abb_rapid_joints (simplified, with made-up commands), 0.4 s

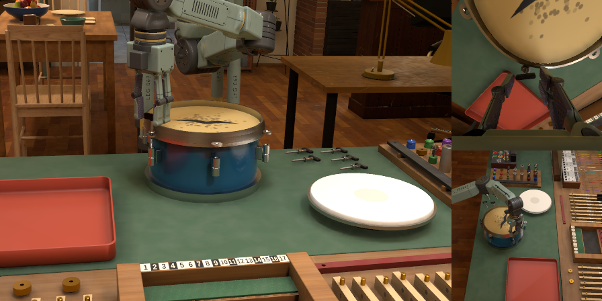R joints -19 108 78 74 -105 -106 -14, 766 -195 187, 0 0 -100, 71 71 0, 48. Torso joints 607. Base. Camera 2029 -320 554, -92 21 -33, 21 98 4
MoveAbsJ [-19.3,108.0,77.8,73.9,-104.6,-106.3,-13.7], v10, fine, tool0;
g_MoveTo 47.7;
Set_torso [607.0];
Set_base [0.0,0.0,0.0];

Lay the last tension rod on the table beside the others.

MoveAbsJ [-19.3,108.2,77.9,73.9,-104.9,-106.2,-20.8], v10, fine, tool0;
g_MoveTo 31.8;
Set_base [0.1,0.0,0.0];
